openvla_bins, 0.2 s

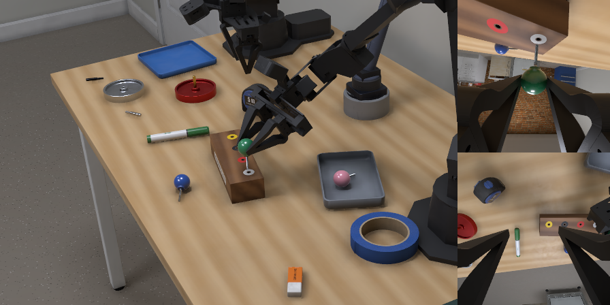R 25 -181 1519, 4 85 52, 26 50 -83, 66. L 32 -14 1397, -71 70 -9, 51 43 -74, 30. Camera 1516, -8 -86 -50

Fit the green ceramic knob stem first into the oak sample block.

128 128 128 128 128 128 255 129 130 129 128 128 128 78
